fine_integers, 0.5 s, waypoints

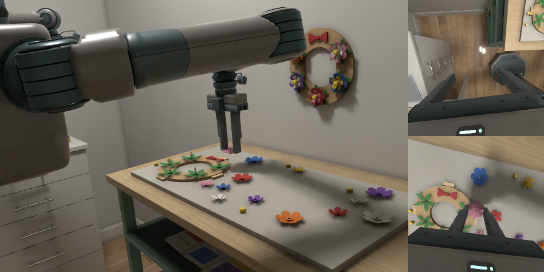R 614 -92 89, 0 -1 -100, -4 -100 1, 45. L 353 475 274, 0 0 -100, 0 -100 0, 128. Base. Camera -174 -881 401, 64 73 -23, 74 -67 -9
61404,-9177,8861,31355,-680,70,4509,35294,47518,27352,31396,3,-41,12800,0,0,0

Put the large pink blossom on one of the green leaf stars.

59102,-5588,7417,31414,-685,52,4006,35282,47492,27361,31406,1,-30,12800,-3,13,3
